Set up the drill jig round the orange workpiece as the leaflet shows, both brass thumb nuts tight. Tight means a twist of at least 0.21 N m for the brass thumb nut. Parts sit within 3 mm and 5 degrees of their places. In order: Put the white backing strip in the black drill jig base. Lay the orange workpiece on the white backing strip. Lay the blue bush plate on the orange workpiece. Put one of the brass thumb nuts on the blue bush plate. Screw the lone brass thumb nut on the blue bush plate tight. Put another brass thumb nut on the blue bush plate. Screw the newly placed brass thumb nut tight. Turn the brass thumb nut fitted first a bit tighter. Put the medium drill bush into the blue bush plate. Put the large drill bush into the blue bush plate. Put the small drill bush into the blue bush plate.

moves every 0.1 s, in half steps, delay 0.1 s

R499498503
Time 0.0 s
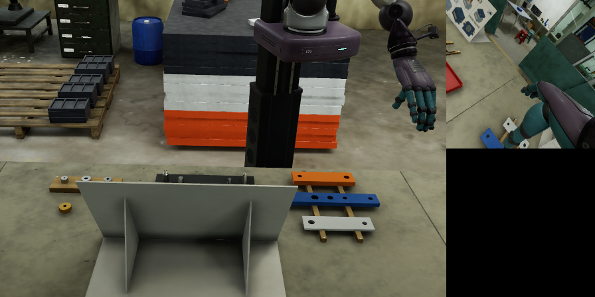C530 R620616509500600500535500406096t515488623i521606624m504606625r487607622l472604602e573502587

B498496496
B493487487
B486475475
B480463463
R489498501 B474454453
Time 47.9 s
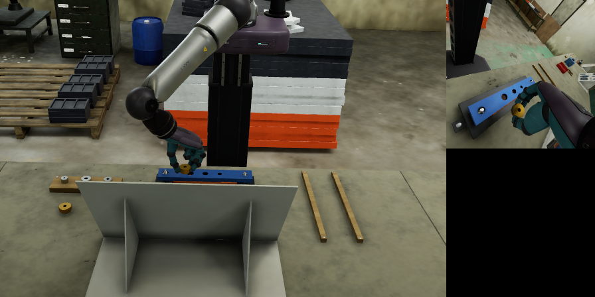C530 R488663518500600499577501564024t515528624i524566625m507567625r490543556l478542551e516571561

R604500533503382500500
R604500533501382501500
R602498535501380501500
R601498533501380501500
R598500533501382501500
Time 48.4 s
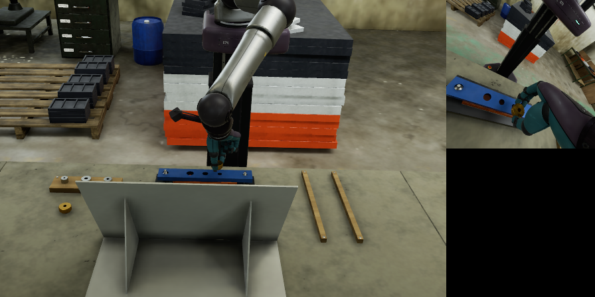C530 R509663525500600499504501600024t515528624i524566625m507567625r490543556l478542551e547569566

R596504530503388500500
R579514527501406501500
R555526520501434501500
R529530513500462500500
R511522506
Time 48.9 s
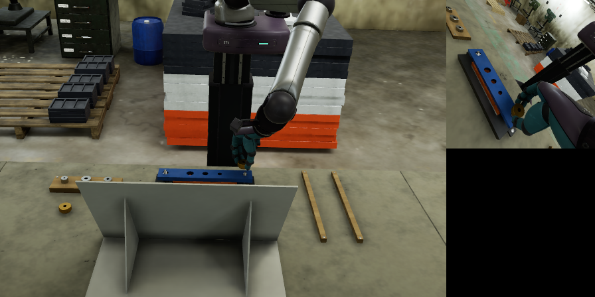C530 R524667529500600500446500584024t515528624i524566625m507567625r490543556l478542551e568569578

hold
R500502503500498500500
R500498503
hold
hold
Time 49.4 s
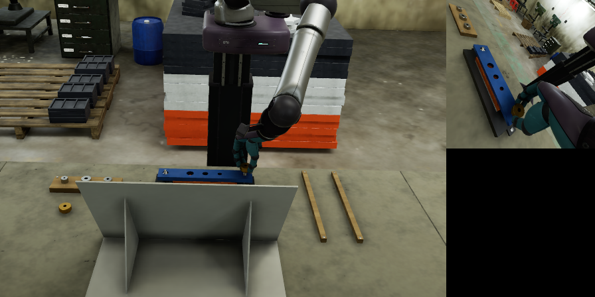C530 R525668530500600500444500583024t515528624i524566625m507567625r490543556l478542551e569570579

hold
R496498501
hold
R496498501
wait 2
R497502503
R499504501
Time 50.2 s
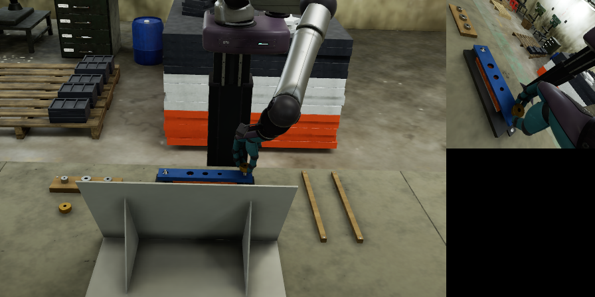C530 R525668529500600500444500583024t515528624i524566625m507567625r490543556l478542551e569570579

R499506501
R499504501
R500506503
R500506503
R500506503
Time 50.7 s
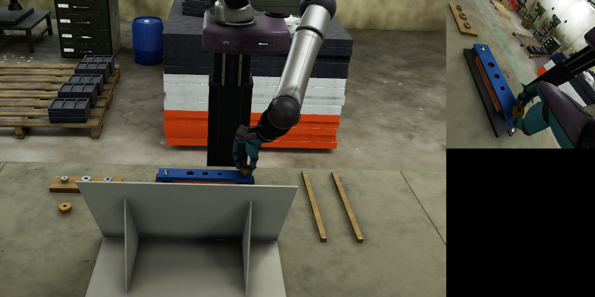C530 R525670529500600500444500583024t515528624i524566625m507567625r490543556l478542551e569571578

R497506503
hold
hold
hold
R497500503500526500500
R497500503500554500500i498491497m499493498
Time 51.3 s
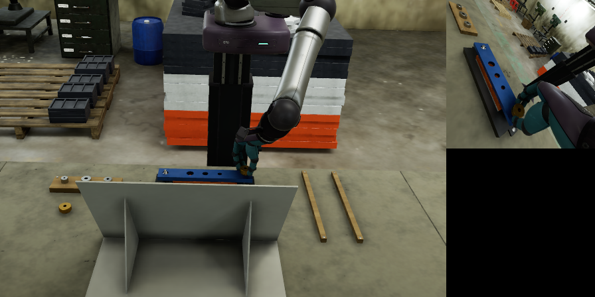C530 R525670530500600500444500583024t515527624i524566625m507567625r490543556l478542551e568571578

R496500501500594500500
R496500501499624499500
R497500503500646497500
R497500503500654497500
R497500503500658497500
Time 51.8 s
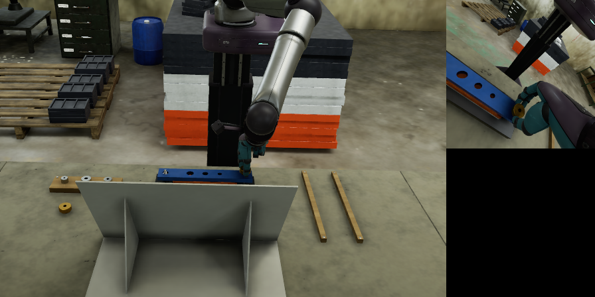C530 R525670530499600499516501599024t514527624i523566625m506567625r490543556l478542551e552571569

R497498503500658497500
R497498503500658497500
R497498503500658497500
R499500501501658499500
R499500501500658500500
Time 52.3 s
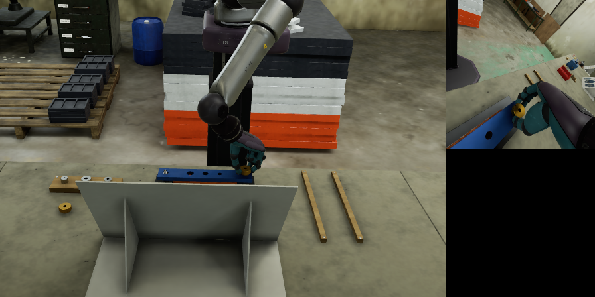C530 R524670530500600500596500529024t514528624i524566625m506567625r490543556l478542551e543559566

R499500501500658500500
R499498501500656500500e525434529
R500498503500656500500
R500498503500656500500e558450544
R498498504499656501500
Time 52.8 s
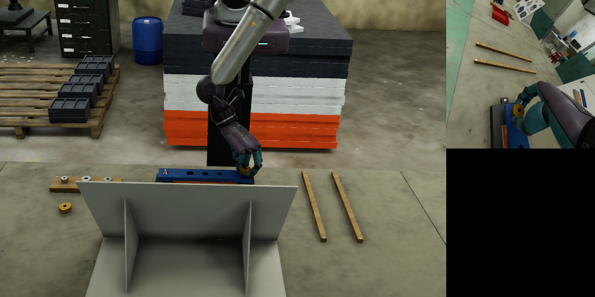C530 R525671530500600500567500425024t515527624i524566625m506566625r490543556l478542551e548546572

R498500504499656501500e599478563
R497500503499656501500
R497500503499656501500
R499500501500656500500
R500500503500656500500e627572589
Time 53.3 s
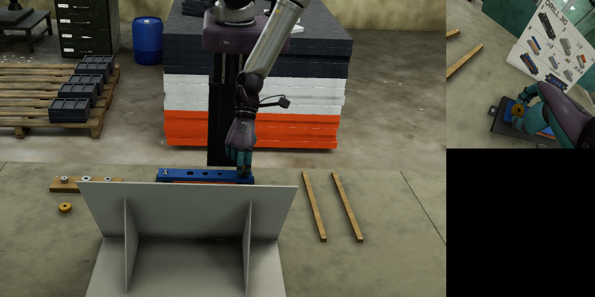C530 R524671530500600500462500408024t516527624i524566625m506566625r490543556l478542551e570545587

R501500501500656500500
R500500500500656503500
R501500499500656503500
R500500500501656501500t500518495m501496499
R500500500501654501500
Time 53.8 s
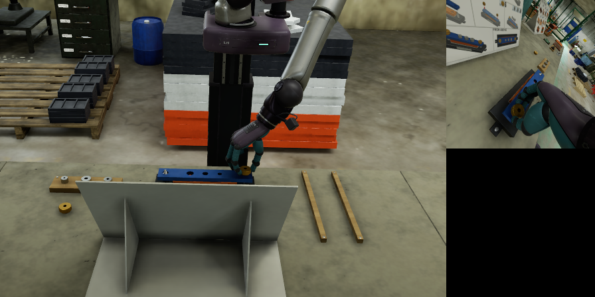C530 R525671530501600499400501495024t516527624i524566625m506565625r490543556l478542551e582563593

R499500499503650500500
R497498500503630500500
R497498500503602500500
R497498500503562500500
hold
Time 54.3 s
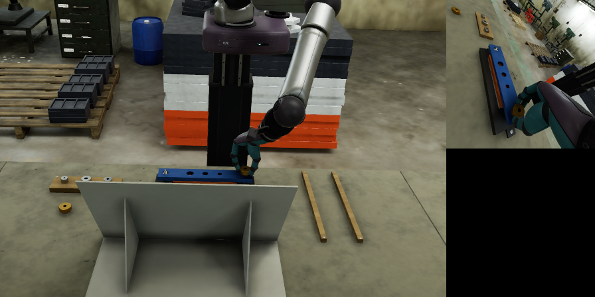C530 R525671530500600499437500578024t514527624i524566625m507566625r490543556l478542551e569570579

R497500500500510500500
Rt503518495m500494498
hold
hold
Rt501509498i499496499m500497499
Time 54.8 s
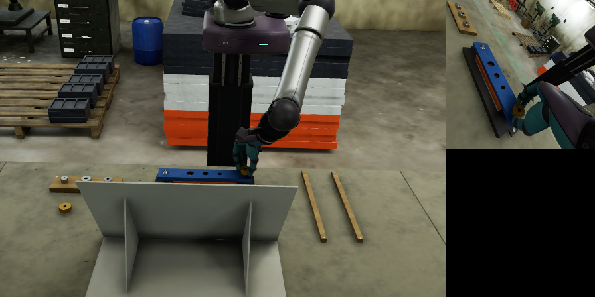C530 R525671530500600500444500583024t514527624i524566625m507566625r490543556l478542551e568570578

Rt499500500i500499500m500500501
Rt500498500i500502500m500502500
Rt500496500i500504500m500504500
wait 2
Rm500501500r500500503l500500502
Rm500501500r500499504l501498505
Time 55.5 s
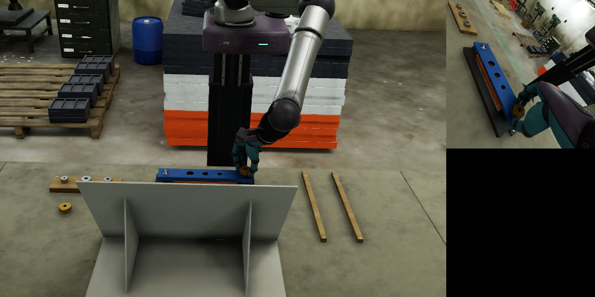C530 R525671529500600500444500583033t514523624i524570625m507571625r490543557l478542551e568571578

R497498503500486500500t501496500i500505500m500505500r500496505l500498503
R497498503500462500500r500498505l501498505
R500498503500426500500r500500504l500500503
R500498503499390499500r500501503
R500498503500364500500r500500502l500500502
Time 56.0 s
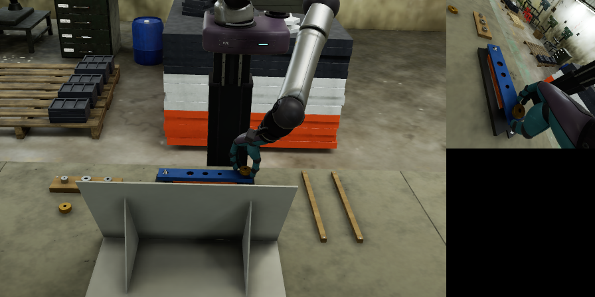C530 R525671529500600500419501559041t515519624i524575625m507576625r490541564l478540557e574568583

R498498504500350500500r500500502
R498496504500344503500
R498496504499342501500r500500501
R497496506499342501500l501499501
R497496506499342501500
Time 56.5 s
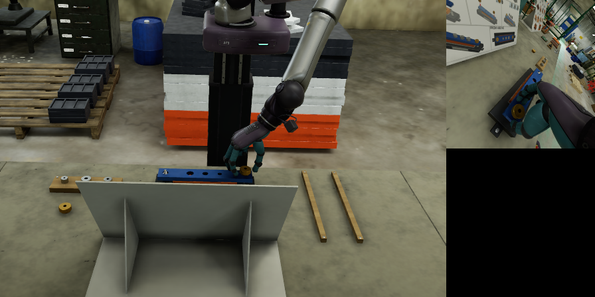C530 R524671530501600501410501456042t515519624i524575625m507576625r490541566l478539559e582555594

R498498504499344501500
R501498504497342500500e370434414
R503498503497342497500
R504496504499342496500e360480418
R503496506499344496500
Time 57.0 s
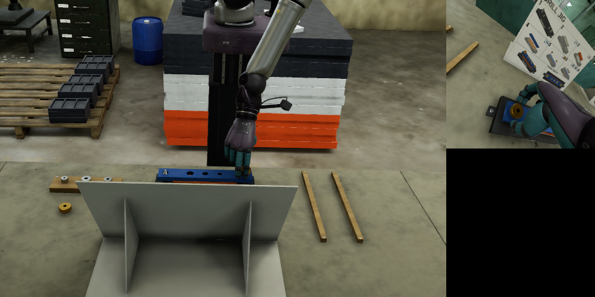C530 R524671529498600500501500400042t515519624i524575625m507576625r490541566l479539560e557542579

R500498506500344497500e397518441
R496500507502342496500
R494500506503342497500e439554456
R491500505503342497500e460564464
R491498505503344500500
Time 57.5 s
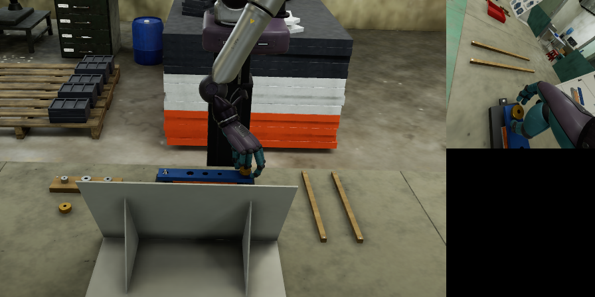C530 R525671529500600499591500458042t515519624i524575625m507576625r490541566l479539560e542549569

R491498505503344500500
R493500504503344500500
R493500501501344501500
R496500501500344500500
R497498500500342500500
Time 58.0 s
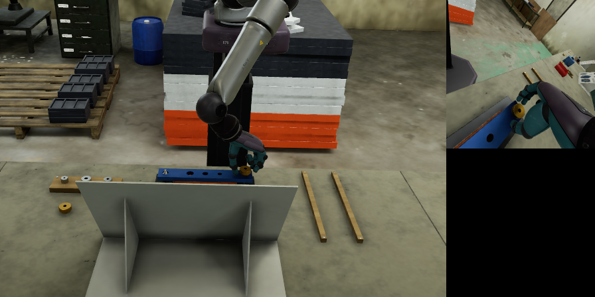C530 R524671530500600499578501563042t515519624i524575625m507576625r490541566l479539560e543563566

R500498500501342501500
R499498499501342501500
R500500500501344501500
R500498500501358501500t500502500m500498500
R500498500500380503500t500508499i499497500m500496499r500500498l500501498
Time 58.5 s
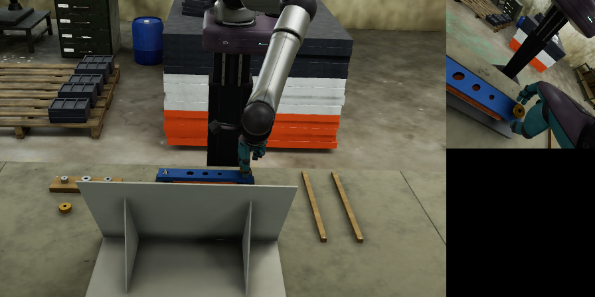C530 R525671530501600500478500598041t515519624i524575625m507575625r490541566l479539560e558569572

R500498500500416503500t500510500i500490500m500489500r500499500l500501500e567506541
R497498500499452501500t500503500i500499500m500498500
Rt501507499i500496500m499496499r500500499l500500499
R496498501500494500500t501513496i499496498m499496497r500500497l500500497
R499498501500512500500t501516496i499493499m500493498l501500497
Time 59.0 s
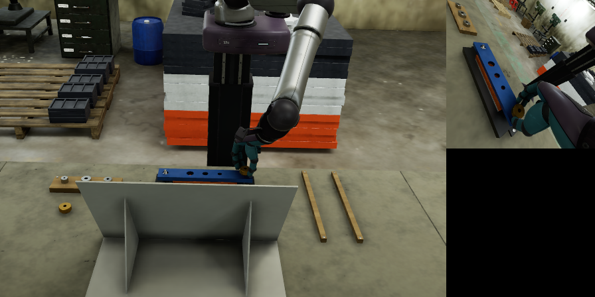C530 R525671529500600500444500583027t515527624i523569625m506568624r490540564l479540558e567569577

R497498503500538500500t501516496i499493499m500492498r500500497l501501497
R497498503500574500500r500500497
R496500504500610500500t501516496i499493499m500492498l500500498
R497500503500636500500r500500497l500500498
R497500503501652499500t502517495l500500498
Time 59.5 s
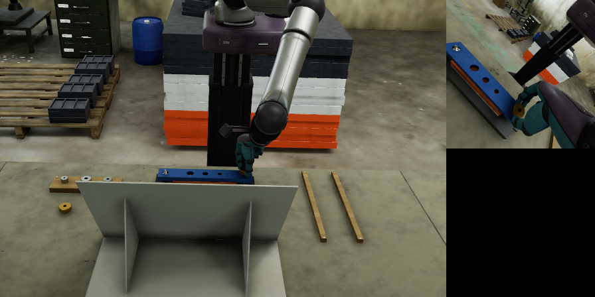C530 R525671529499600499494501600024t514527624i523566625m506567625r490540560l479540554e556570571

R497498503500656497500r500501497l500501498
R497498503500658497500
R497498503500658497500
R497500503500660497500t503517495m499492497r499501499l500501498
R497500503499660499500
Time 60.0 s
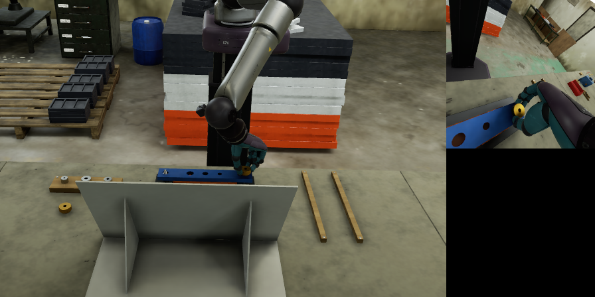C530 R524671530500600500587500550024t514528624i523567625m506567625r490541557l478541552e543562566

R499500501500660500500
R499498501500658500500r500502499
R499498501500658500500e515434524
R499498501499656499500
R500498503499656499500e546446536
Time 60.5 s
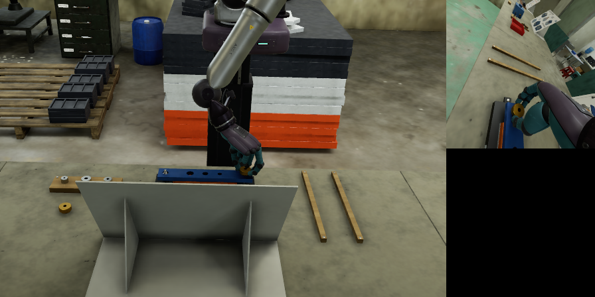C530 R524671530500600500582500442024t516528624i523567625m506566624r490543556l478542551e543548569

R500498503500656500500
R499500501500656500500e595472556
R497500503501656501500
R497498503499656501500
R497498503500656503500
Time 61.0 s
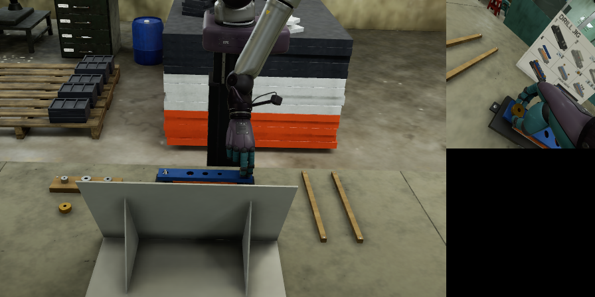C530 R525671530500600500484501401024t517527624i523567625m506566624r490543556l478542551e561542580

R499500501499656501500t500517495m500495498
R500500500500658500500e631596591
R501500501500658500500
R501498499499656501500e549604522
R500498500500656503500
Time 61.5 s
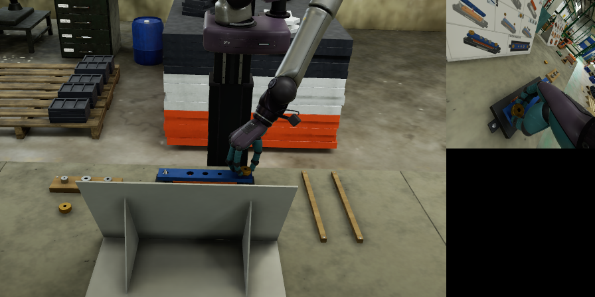C530 R525671530502600500404502472024t516527624i523567625m505565624r490543556l478542551e584558595

R499500499503656503500
R497500500503656503500
R497498500503642500500
R497498500503618500500
R496498501503582500500
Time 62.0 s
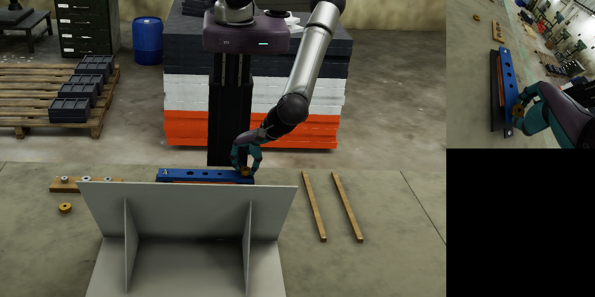C530 R525671530500600499429501570024t515527624i523567625m505566624r490543556l478542551e572570582

R496498501503546500500
hold
R496498501500504500500
hold
hold
Rt500513496i499495498m501496499
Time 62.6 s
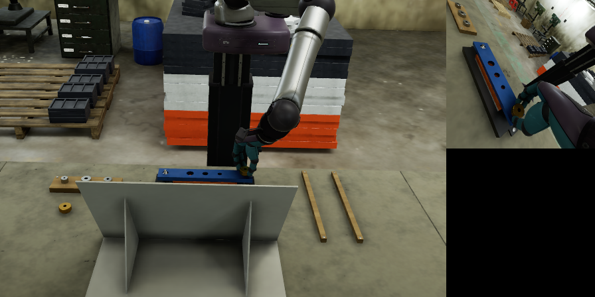C530 R525671530500600500444500583025t515527624i524567625m506566624r490543556l478542551e568571578

Rt500504499i500498500m500499500
Rt500499500i500501500m500501500
Rt500497500i500503500m499503500
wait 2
R497500500500496500500t500496500i500506500m500505500r500500501l500500501
R497500500500474500500t500495500m501505500r500498504l500498504
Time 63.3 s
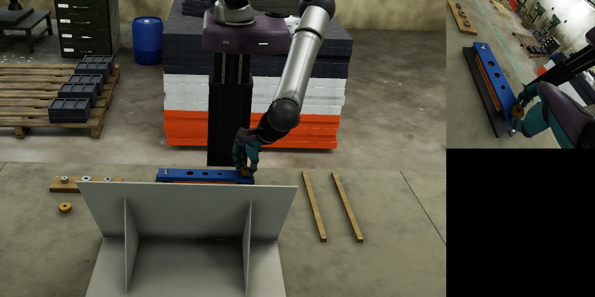C530 R525671530500600500444500583032t515523624i524571625m505570624r490543556l478542551e568571578

R499500501499446499500m501505500r500499503l501497504e542500532
R499498501499408499500m501503501r500498506l500499504
R500498503499376501500l500500502
R500498503499354501500r500500504l500500502
R500498503499346501500r500500502
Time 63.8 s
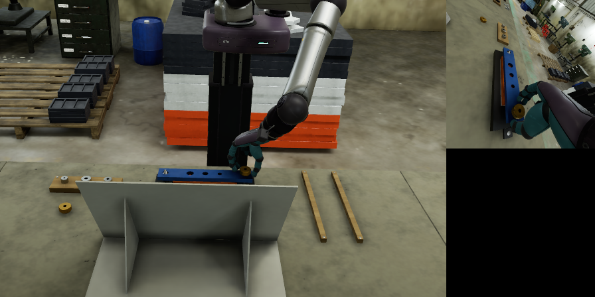C530 R525671530501600500405501532041t515519624i524575625m506575625r490540563l478540556e580567589

R498496504499344501500r500500502l500500502
R498496504499342501500r500500502
R497496506499342501500r500500502l501500502
R496498504499342501500e402398436
R500498503497342500500
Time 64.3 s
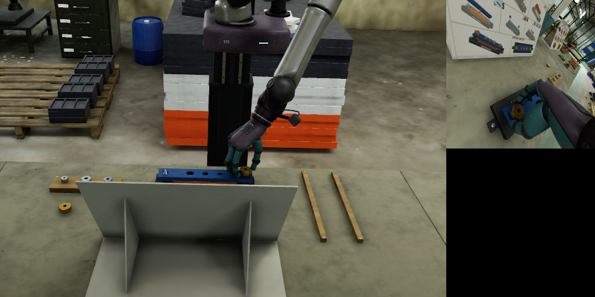C530 R524671530500600501430501429041t515519624i524575625m506575625r490541566l479540558e577549591

R506498503499342499500l500500501
R507496504499342496500
R504496504499342496500e350482422
R501496504499342496500
R500498506500342494500e399526447
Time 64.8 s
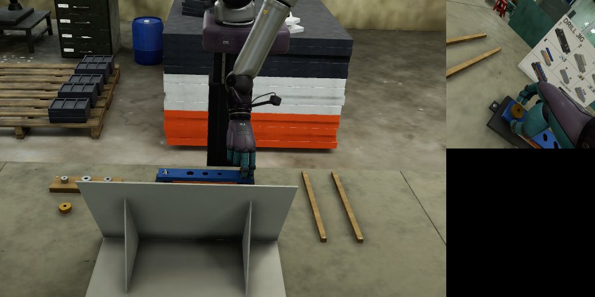C530 R525671529498600500534500406041t515519624i524575625m506575625r490541566l478540559e548541574

R497498506502344496500
R493500507503344497500
R491500505501344499500
R493500504503342500500
R491498503503342500500e503580480
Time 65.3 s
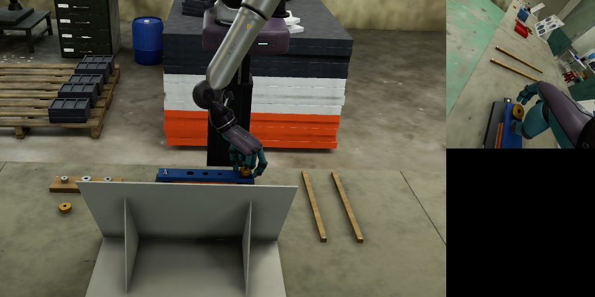C530 R525671530500600499599500490041t515519624i524575625m506575625r490541566l478540559e538551567

R494498503503342500500
R496498501501344501500
R497498500501344501500
R497498500501344501500
R500498500501344501500
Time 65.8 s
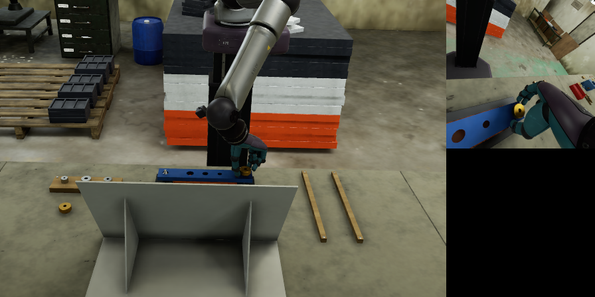C530 R524671530500600499552501585041t515519624i524575625m506575625r490541566l478540559e544565566

R500498500501344501500
R500498500501346501500i500501500
R500498500501366501500t500504500i500498500m500497499r500500499e599516552
R500498500501396501500i500496500m500495500r500499500
R497498500500436500500t500501500i500498500m500498500
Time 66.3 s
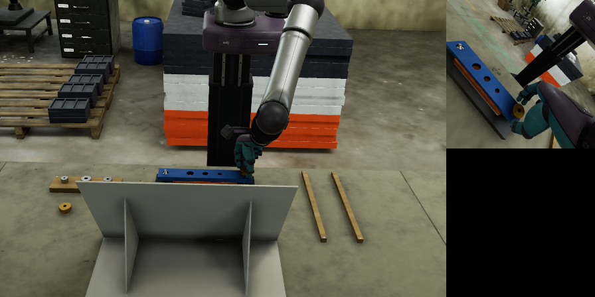C530 R525671530501600500456500590037t515521624i524574625m506573625r490540566l478540559e563569574

R497498500499468501500t500505500i500498500m500497500r500500499l500500499
Rt500502500i500496500m500496500r500501500l500499500
Rt500503500
Rt500503500i500496500m500496500r500500501
R499500501500500500500i500496500m500496500
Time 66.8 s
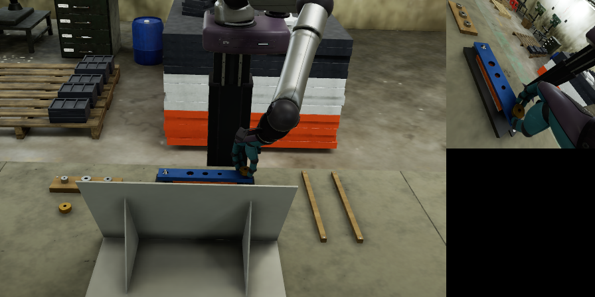C530 R525671530500600500444500583028t516525624i524568625m506568625r490540566l478539559e566569577

Ri500496500m501500500
Rt500503499i500499499m500498499r500500499
Rt500509498i499497499m500495498r500500497l501501498
Rt501512497i499496499m499493498l501501497
R499498501t501511498r500500497
R499498501500504500500i500495499r500500497l501500497
R499498501500524500500t501511498m500493498r500500497
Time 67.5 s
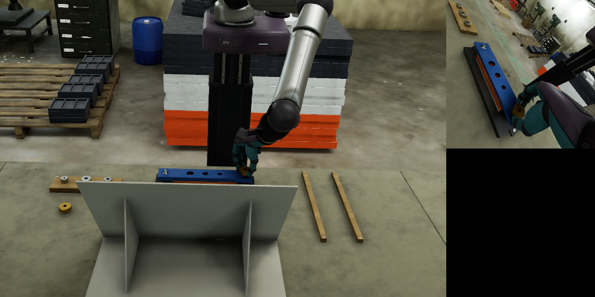C530 R525671529500600500444500583025t516527624i523567625m506567625r490540563l479540557e566569577

R497498503500552500500i499494499r500500497l500500498
R497500503499592499500r500500497l500500498
R496500501499624499500
R496500501499646499500t501513497m500492498r500501497l500501498
R496500501501654499500t501515496i499493498m500492497l500501498
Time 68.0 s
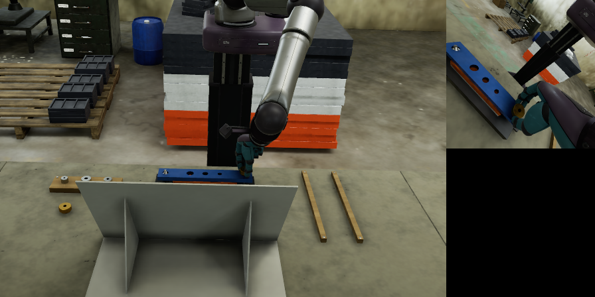C530 R525671530499600499494501600025t515527624i523566625m506567625r491540559l479540553e554570569

R497498503500656497500t502516496i499492498m500491497
R497498503500658497500t502517495m500490496r499501499l500501499
R499498501500658497500
R499500501500658497500t503517495r499501499l500501499
R499498501499658499500
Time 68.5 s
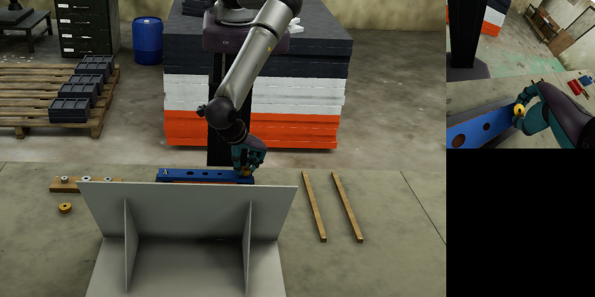C530 R525671530500600500587500549024t515527624i524566625m507567625r490542557l478541551e541561566

R497498503500658500500
R497498503500656500500
R497498503500656500500e521436527
R497498503500656500500
R497498503500656500500e557454539
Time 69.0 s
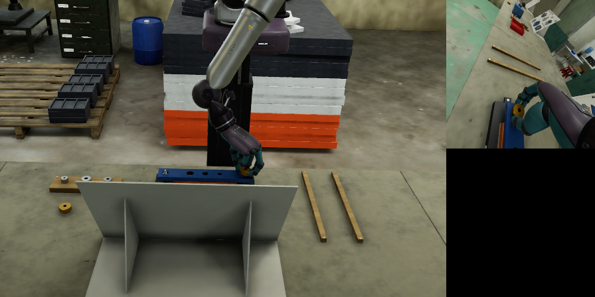C530 R525671530500600500582500442024t517527624i524566625m507566625r490542556l478542551e543546570

R497498503500656500500
R497500503499656501500e608484560
R497498503499656501500
R497500503500656503500t499518495m499492498r500501500
R497500503500656503500
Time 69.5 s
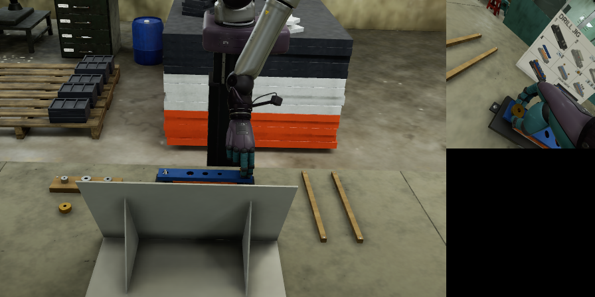C530 R524671530500600500483500401024t517527624i524566625m507565625r490542556l478542551e563543582

R500500503500656500500e648588600
R500500503500656500500
R501500501499656501500e575610547
R501500501500656503500t498517495m500494498
R500500500500656503500
